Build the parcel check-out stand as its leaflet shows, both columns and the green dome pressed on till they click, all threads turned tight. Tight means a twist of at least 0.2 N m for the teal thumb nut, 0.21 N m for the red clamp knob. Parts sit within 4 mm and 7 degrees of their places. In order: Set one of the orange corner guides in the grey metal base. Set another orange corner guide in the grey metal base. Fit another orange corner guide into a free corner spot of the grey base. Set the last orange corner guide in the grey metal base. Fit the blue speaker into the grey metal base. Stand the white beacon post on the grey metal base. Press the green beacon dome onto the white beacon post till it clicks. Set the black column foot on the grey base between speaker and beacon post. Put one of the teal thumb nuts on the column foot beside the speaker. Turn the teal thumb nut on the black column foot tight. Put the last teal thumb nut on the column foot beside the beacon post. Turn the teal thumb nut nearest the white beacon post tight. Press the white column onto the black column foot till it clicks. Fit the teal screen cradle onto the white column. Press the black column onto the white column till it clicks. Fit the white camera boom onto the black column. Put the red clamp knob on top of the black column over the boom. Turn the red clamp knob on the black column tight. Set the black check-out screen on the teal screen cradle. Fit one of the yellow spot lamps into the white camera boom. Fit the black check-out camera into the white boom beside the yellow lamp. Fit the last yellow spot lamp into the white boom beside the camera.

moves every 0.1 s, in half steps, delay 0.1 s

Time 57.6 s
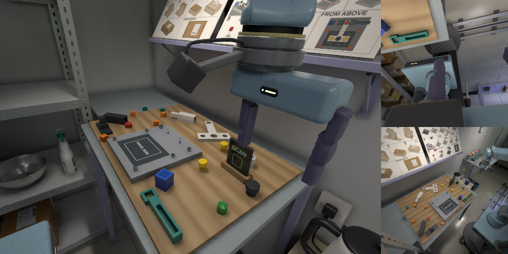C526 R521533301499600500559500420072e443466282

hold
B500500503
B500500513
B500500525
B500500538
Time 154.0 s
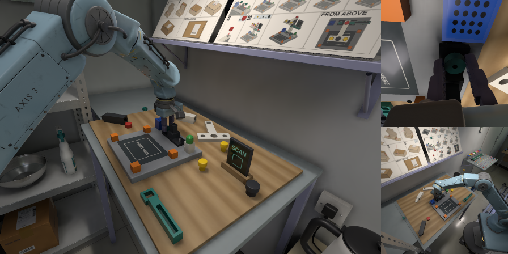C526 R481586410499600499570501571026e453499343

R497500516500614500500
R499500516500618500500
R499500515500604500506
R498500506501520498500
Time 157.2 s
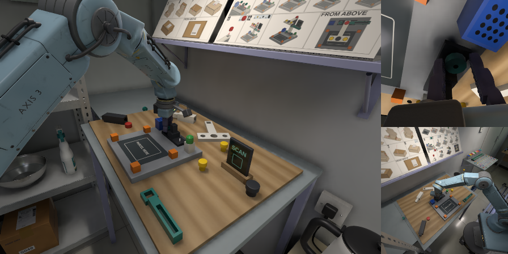C526 R482586409500600499525501597031e456499341

R494500506500562500500
R491500510500602500500
R490500511500614500500
R493500515500614500497
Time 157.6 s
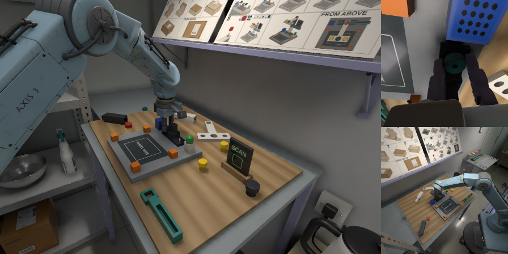C526 R481586410499600499564501577027e454499342

R495500515500614500500
R499500516500616500500
R501500517500618500505
R499500510501558498500
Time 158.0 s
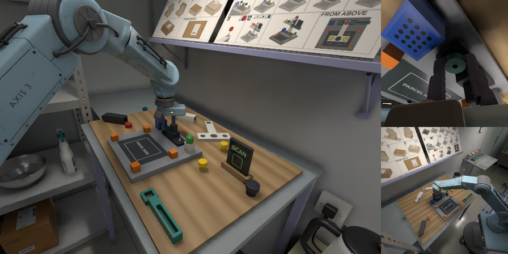C526 R480586412499600499600501502026e447500347

R496500499501464498500
R498500487500402500500
R503500484502386501500
R504498487500386500500
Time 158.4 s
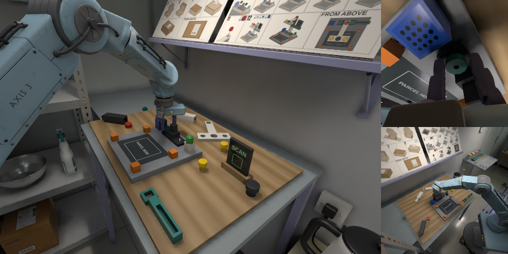C526 R480587412500600499595501532031e447500346

R506498487500388500500
R510500489500388500500
R513500492500390500500
R511500497500416500493
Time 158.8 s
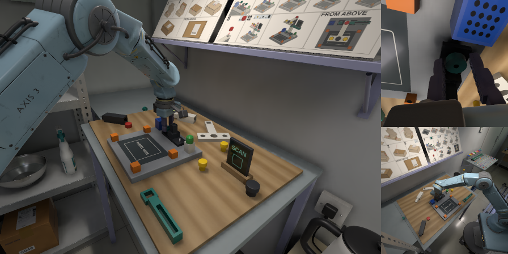C526 R482586409500600499540501592031e454498341

R503502503499500502500
R494500506499574502500
R488500511500606500500
R489500513501614498497
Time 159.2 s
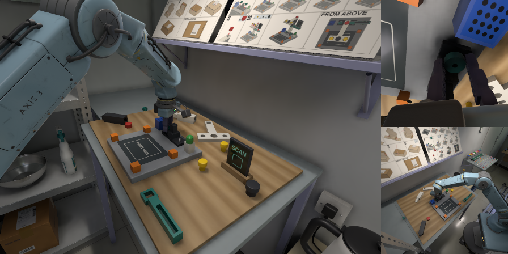C526 R482586409499600499550502586026e456499341

R493500515500614500500e458504524
R494500517500618500500
R498500518501618498500
R500500519501614498506
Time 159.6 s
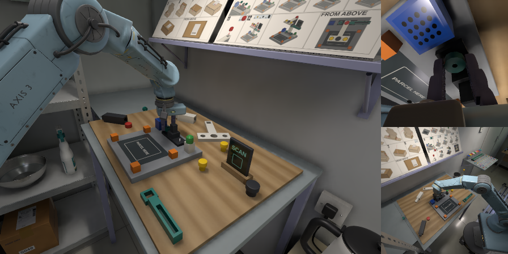C526 R480586412499600499598501519026e448500346

R499500510502538501500
R497500497502448501500
R499500485500398500500
R501498485500388500500
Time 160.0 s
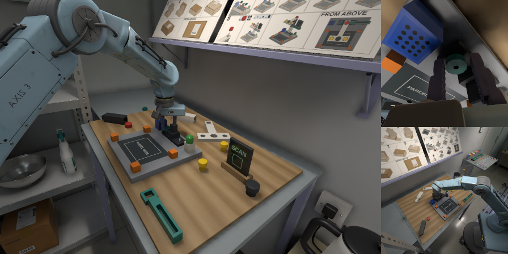C526 R480587412499600499599501515032e446500347

R504498487500388500500
R509500486500388500500
R512500489502388501500
R515500494502390501500
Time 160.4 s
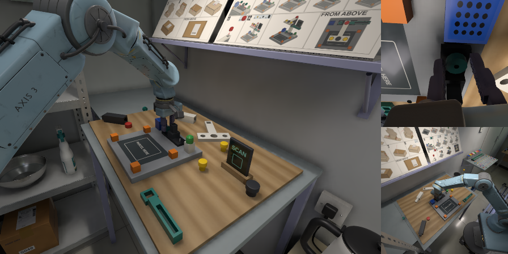C526 R481586409499600499554501584032e453499343

R509500499500434500492
R499502504500518500500
R491500508500584500500
R491500510500608500500
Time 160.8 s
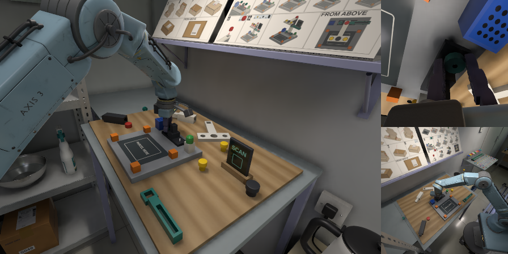C526 R482586409499600499536501593026e457499341

R492500512500612500500
R495500515500616500500
R497500516500612500500
R499500515500596500500
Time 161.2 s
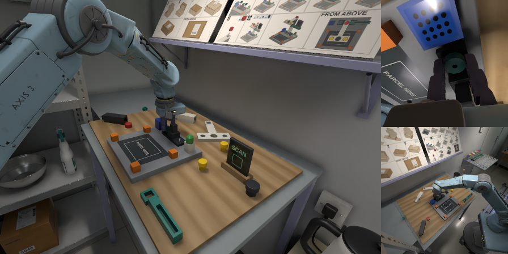C526 R480586411499600499593501536026e450499345

R500500513501574498500
R501500509501542498500
hold
hold
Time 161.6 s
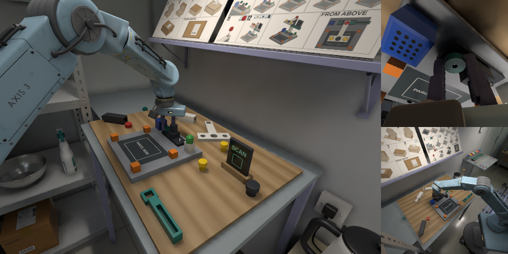C526 R480586413500600499600500492026e445500348

R499500497500456500506
R496500492500412500500
R500500487502394501500
R504498487502394501500
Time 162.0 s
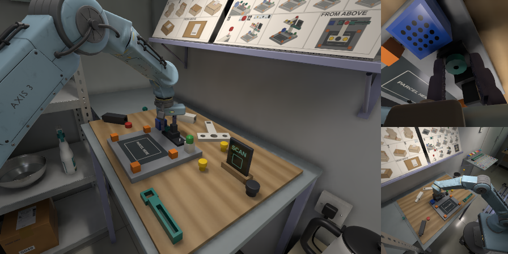C526 R480587412499600499595501532032e448500346

R509498486500394500500
R509500490500396500500
R511500493500392500500
R512502496500408500492
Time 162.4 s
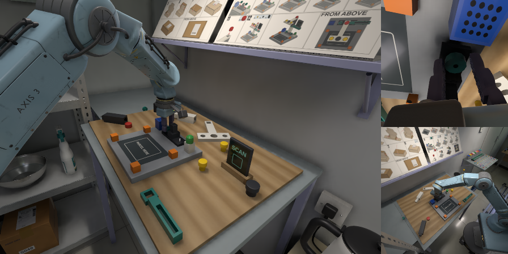C526 R482586409499600499543501590032e454499342

R504500501500484500500
R494500506500564500500
R488500511500602500500
R489500513500612500500
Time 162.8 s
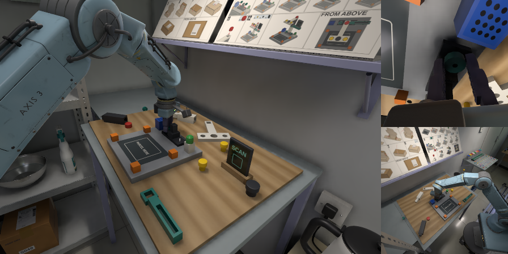C526 R482587409500600499547501588027e456499341

R492500516500616500497
R494500517502616501500e460504525
R498500518503616499500
R500500519501618498505
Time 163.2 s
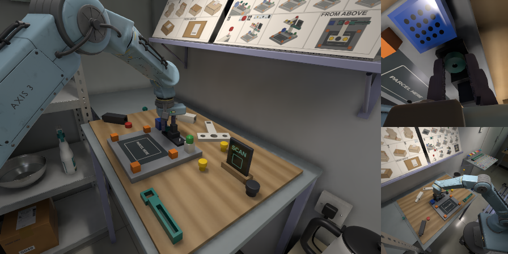C526 R480587411499600499597501524026e449499345

R500498513500558500500
R498500499500464500500
R498500487500404500500
R501500485500388500500
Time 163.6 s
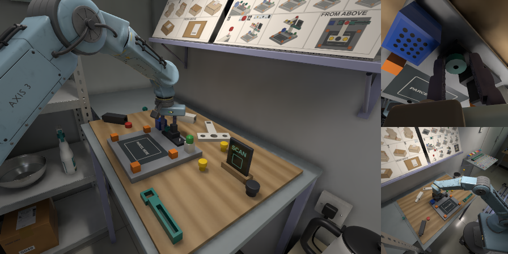C526 R480586412499600499599501510031e446500348

R504498487502386501500
R509498486502386501500
R510500489500388500500
R511502493500390500500
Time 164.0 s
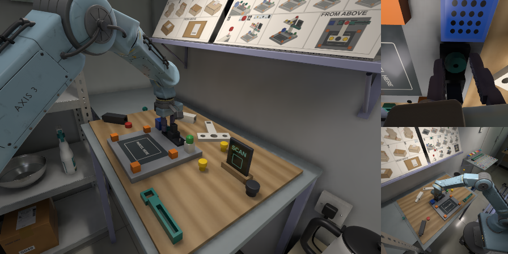C526 R481586410499600499566501575031e453499343

R509500497500420500493
R503500503500500500500
R493500508500574500500
R490500511500608500500
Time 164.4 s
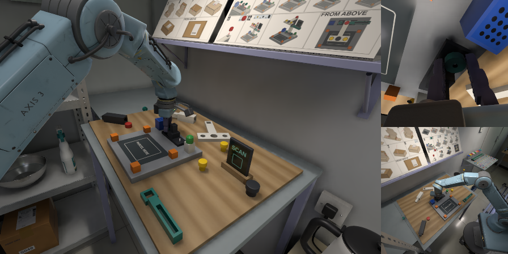C526 R482586409499600499531501595027e457499341

R492500512500616500500
R495500515501616498497
R497500516501616498500
R499500516500616500500
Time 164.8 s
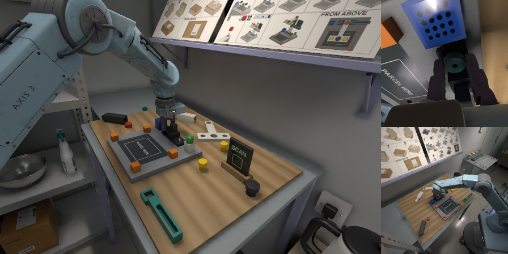C526 R480586411499600499591501540026e450499345

R501500517500614500505
R499500508501540498500
R497500495503448499500
R498500487502398501500
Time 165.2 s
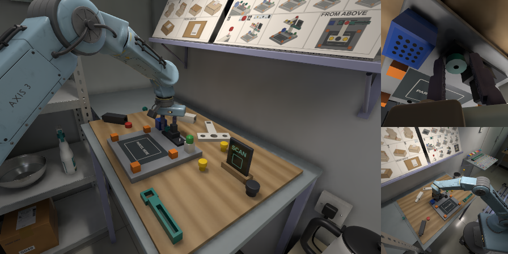C526 R480586413499600499599500489031e445501348

R503500484500386500500
R504500487500388500500
R508498488500388500500
R511500491500386500500
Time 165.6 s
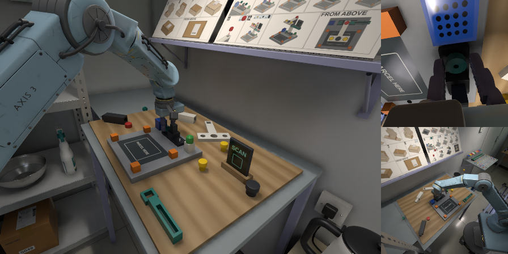C526 R480586410499600499571501570031e452499343

R513502494500388500500
R509500497500434500493
R499500502500518500500
R491500508500584500500
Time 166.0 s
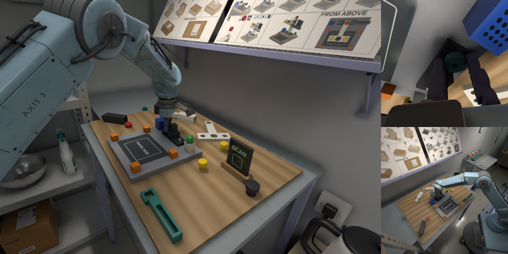C526 R483586409499600499520501598027e458499340

R490500511500610500497
R491500514500612500500
R495500515500614500500
R497500516501612498500e460506525
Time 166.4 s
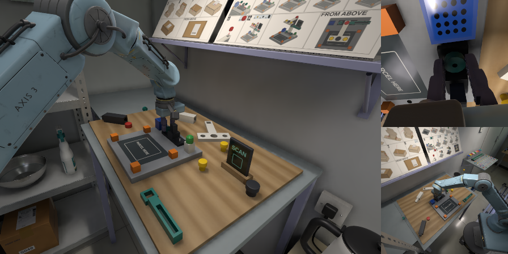C526 R481586410499600499584502555026e452499343

R499500516501596498500e465508522
R502500513500574500500e477508518
R503500509502542501500
R503500505503514499500
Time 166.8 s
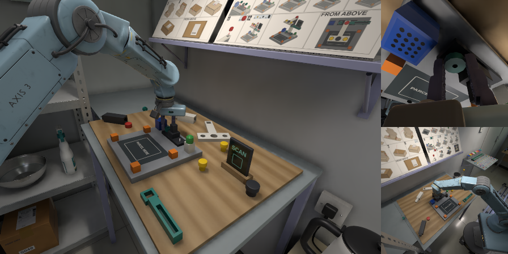C526 R480586413499600499600501495026e446500348

hold
hold
R499500497500456500506
R497500491500412500500
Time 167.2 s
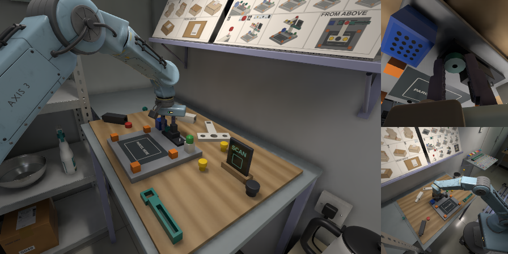C526 R480586413499600499600501496026e445500348

R500500487500396500500
R504498487503396499500
R508500488502394501500
R510500489500394500500
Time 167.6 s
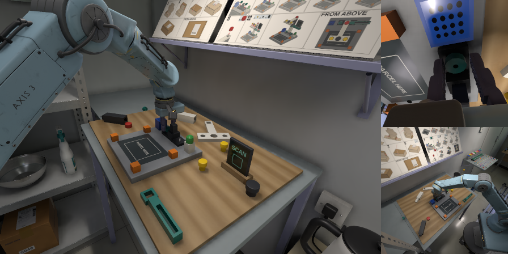C526 R480586410499600499575501566032e451499344

R511502493500392500500
R510500495500410500492
R504500501500484500500
R496500507500564500500
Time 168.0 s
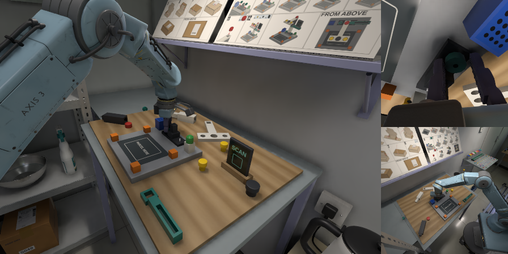C526 R483586409499600499517501599032e458499340

R490500511500602500500
R489500513500612500500
R492500516501614498500
R496500518501614498500
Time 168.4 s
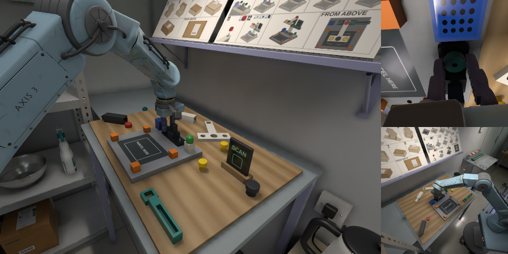C526 R481586410499600498579502561027e453499343

R498500518503616499497
R502500520503618499505
R500500513501558498500
R497500501501464498500
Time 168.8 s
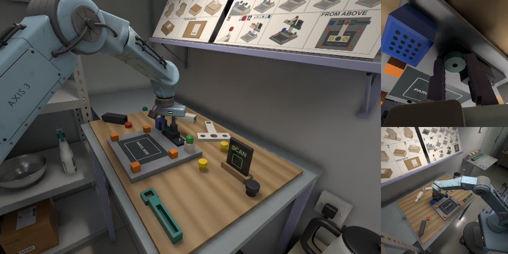C526 R480586413499600499599501485030e446500348

R498500487500402500500
R501498484502386501500
R504498487502386501500
R508498488500388500500
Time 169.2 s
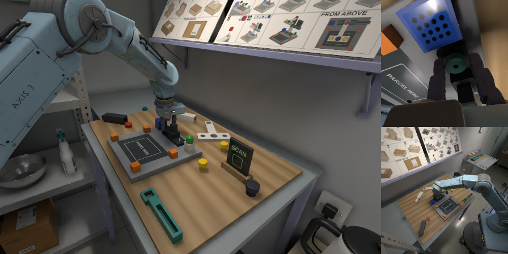C526 R480587411499600499591501541032e450499345

R511500491500390500500
R513502492500390500500
R510500495500418500493
R501500503500498500500
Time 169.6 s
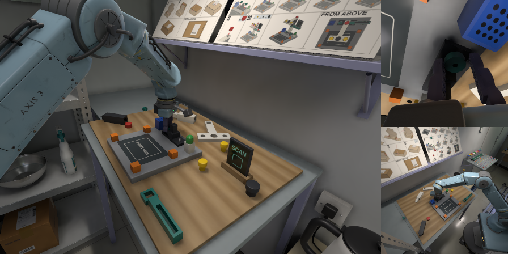C526 R483586409500600499522501597032e457499341

R493500508500574500500
R490500511500606500496
R491500514500614500500
R492500516500616500500
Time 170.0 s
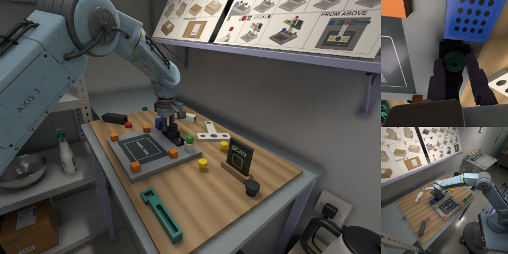C526 R481586410499600499567501574026e454499342

R496500518500616500500
R500500519501616498500e460510527
R502500520501614498510
R501500511503538499505
